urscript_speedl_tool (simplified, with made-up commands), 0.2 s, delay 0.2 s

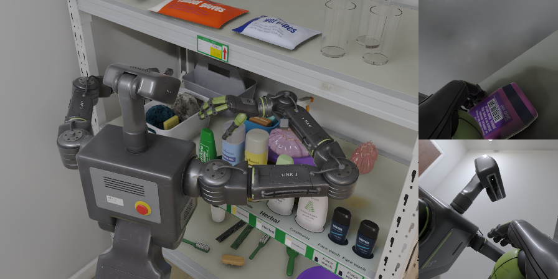R 11 757 1134, -76 64 -12, -63 -77 -11, 93, tips 15 -7 125, 21 101 126, 4 101 126, -12 100 122, -27 101 104. L -261 1044 1676, 15 99 0, 74 -11 -66, 63, tips 16 -9 124, 22 -87 125, 4 -87 125, -12 -85 122, -27 -83 109. Base. Camera 1065, 0 58 81, 100 1 0

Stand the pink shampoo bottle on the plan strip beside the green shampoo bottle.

right: speedl(in_tool([0.000, 0.000, 0.000, 0.00, 0.00, 0.00]), a=5)
right: rq_move(9)
right: set_thumb([0.000, 0.000, 0.000])
right: set_index([0.000, 0.000, 0.000])
right: set_middle([0.000, 0.000, 0.000])
right: set_ring([0.000, 0.000, 0.000])
right: set_little([0.000, 0.000, 0.000])
left: speedl(in_tool([0.003, -0.002, -0.019, 0.00, 0.00, 0.00]), a=5)
left: rq_move(127)
left: set_thumb([0.000, 0.000, 0.000])
left: set_index([0.000, 0.000, 0.000])
left: set_middle([0.000, 0.000, 0.000])
left: set_ring([0.000, 0.000, 0.000])
left: set_little([0.000, 0.000, 0.000])
set_base([0.000, 0.000, 0.00])
